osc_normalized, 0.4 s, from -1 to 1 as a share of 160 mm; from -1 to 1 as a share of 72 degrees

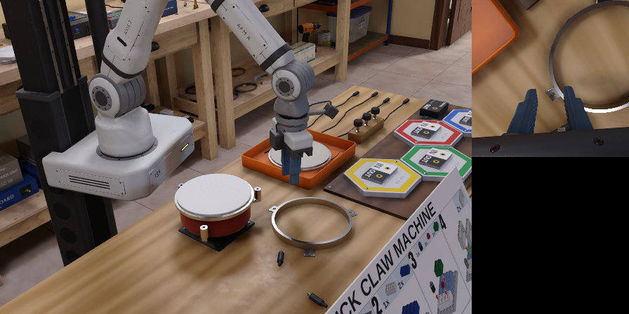R 541 -76 87, -3 2 -100, 66 -75 -4, 30. Base. Camera 823 -1017 673, -35 80 -48, 93 37 -5

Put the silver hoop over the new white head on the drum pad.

[0.042, 0.039, -0.137, -0.014, -0.014, 0.018, 0.45, 0.000, 0.000, 0.000]
